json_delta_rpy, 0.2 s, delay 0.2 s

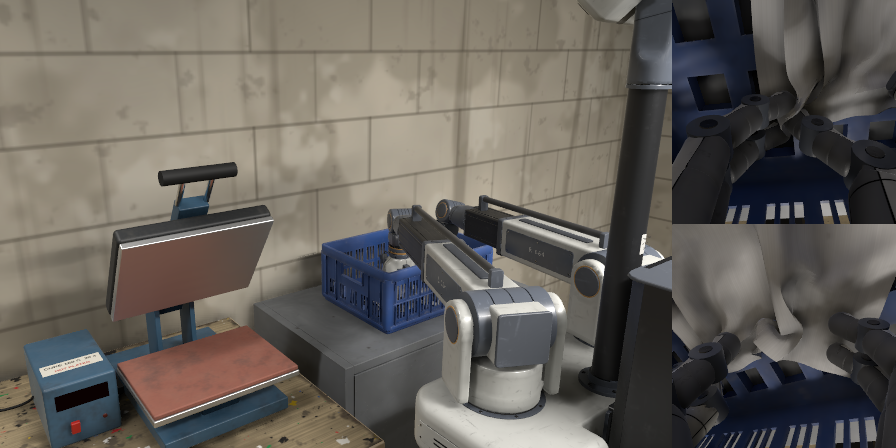R 615 -204 942, 15 25 -96, -41 -86 -29, 60, tips 0 -39 146, 12 38 147, -12 38 147. L 609 -102 929, 3 1 -100, -16 -99 -2, 0, tips 0 8 145, 12 0 146, -12 -2 146. Camera -481 876 1595, 78 -56 -28, -58 -81 -1

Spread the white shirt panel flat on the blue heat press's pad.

{"right": {"position": {"x": 0.8, "y": 0.5, "z": -2.0}}}
